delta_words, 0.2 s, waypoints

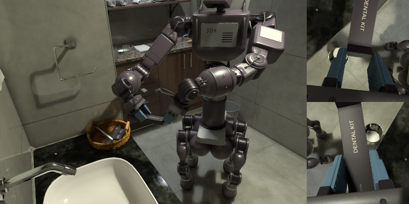R -73 540 904, 59 77 -26, -40 0 -92, 37. L 39 526 855, -46 86 21, 40 -1 92, 37. Camera 771, -3 46 89, 100 6 0

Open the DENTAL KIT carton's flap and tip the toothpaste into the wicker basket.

R up 1 tipaway 0 close 6 L left 1 down 1 tipaway 0 open 26
